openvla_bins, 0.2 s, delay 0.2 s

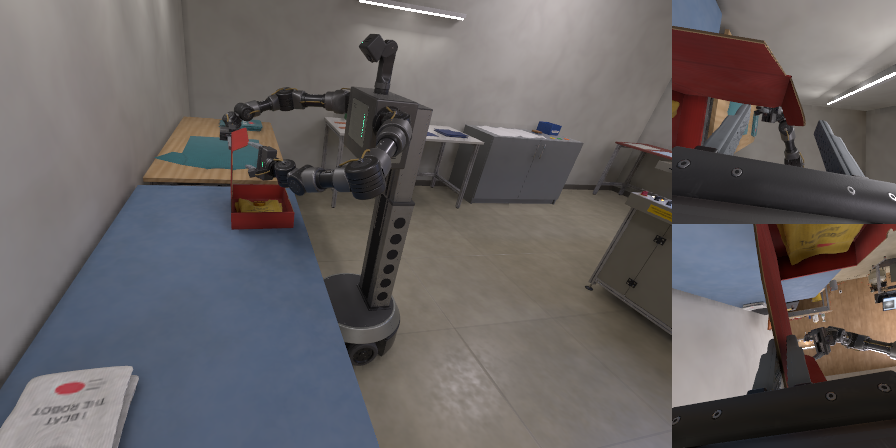R -477 -355 1556, 19 75 -63, 95 2 32, 8. L -316 -253 1251, -72 -40 56, 20 -90 -38, 75. Base. Camera 714, 12 -88 -46

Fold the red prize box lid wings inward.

128 128 128 128 128 128 21 130 135 120 106 125 145 146 128 128 128
